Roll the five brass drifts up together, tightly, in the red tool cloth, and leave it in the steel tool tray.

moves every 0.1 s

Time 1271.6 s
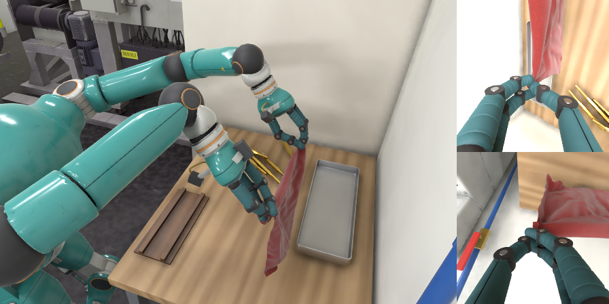C537 R516610352561575475519517597000t500507641i512496645m488495644e432583312 L544620419556579477426561530000t500503646i512493647m488499645e464600484

R501500499 L501500499499500499500
R500500500 L500499500
hold
hold
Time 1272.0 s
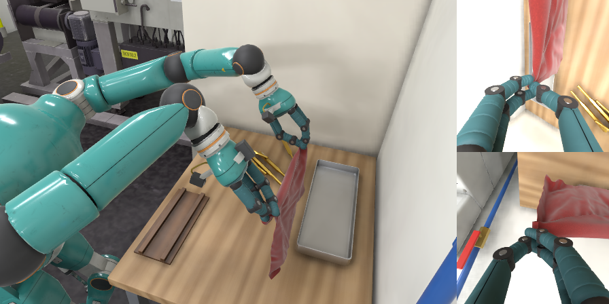C537 R517610352562574475519517597000t500507641i512496645m488495644e432583312 L544619419557579476427562529000t500503646i512493647m488499645e464600484

hold
hold
hold
hold
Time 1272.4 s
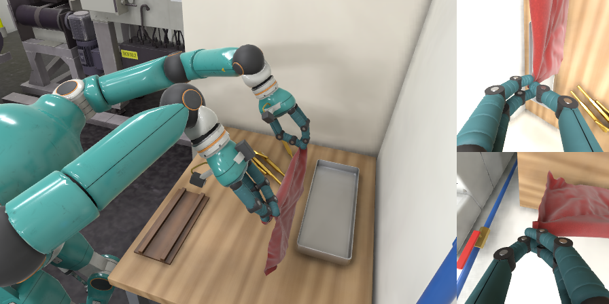C537 R517610352562574475519517597000t500507641i512496645m488495644e432583312 L544619419557579476427562529000t500503646i512493647m488499645e464600484

hold
hold
hold
hold
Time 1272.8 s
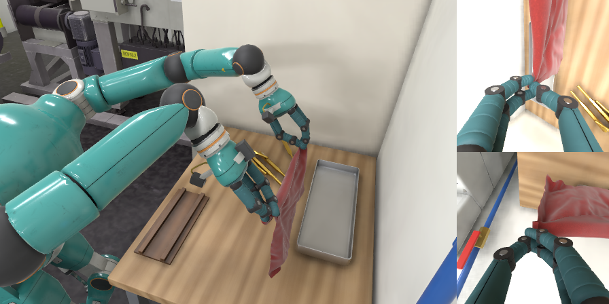C537 R517610352562574475519517597000t500507641i512496645m488495644e432583312 L544619419557579476427562529000t500503646i512493647m488499645e464600484

hold
hold
hold
hold
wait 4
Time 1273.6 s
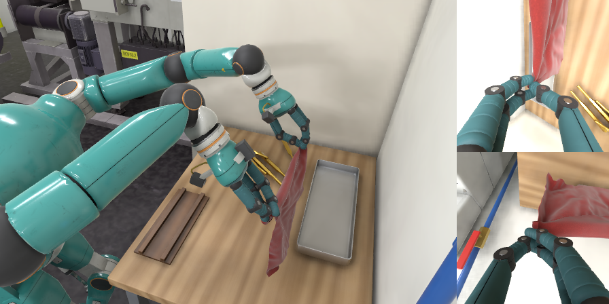C537 R517610352562574475519517597000t500507641i512496645m488495644e432583312 L544619419557579476427562529000t500503646i512493647m488499645e464600484

hold
hold
hold
R503504497 L503505497
R507508495e499501499 L506510495
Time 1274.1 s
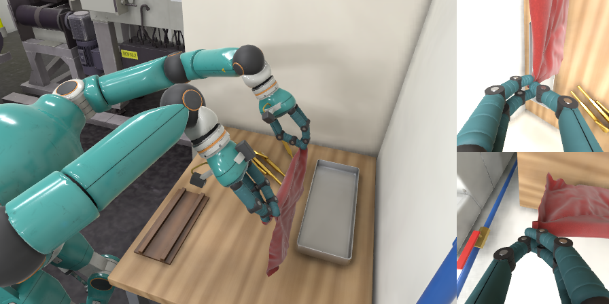C537 R517611352562574475519517597000t500507641i512496645m488495644e432583312 L544620419557579476427562529000t500503646i512493647m488499645e464601484

R509511493 L509514493
R509512494 L509516493
R507515496 L506517495
R504518498 L503518498
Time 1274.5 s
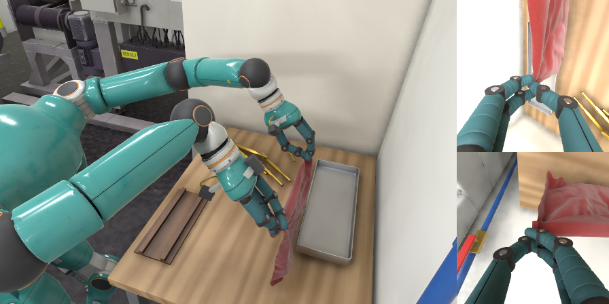C537 R521617349562575475519517597000t500507641i512496645m488495644e433585311 L548627416557579477427562529000t500503646i512493647m488499645e465604481

R500517500501500500500 L500518499500500500500
R497518501501500501500 L497518501500500501500
R493518504501500502500 L494515503501500502500
R489518505501500504500 L491511505502500504500
